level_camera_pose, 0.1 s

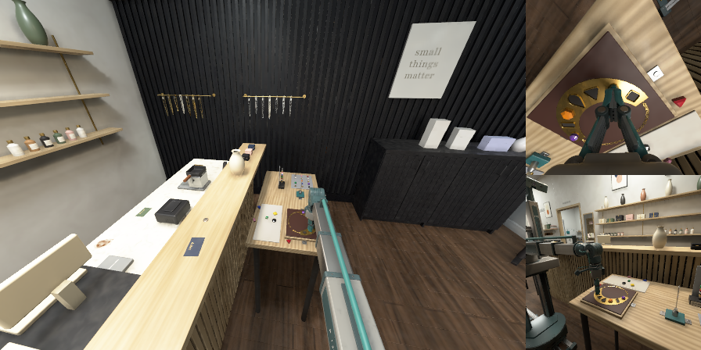R 270 746 723, 0 100 0, -74 0 -67, 0. Camera 795, 0 49 87, 100 0 0
R568686431500600500426500433000

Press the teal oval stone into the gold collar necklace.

R568687431
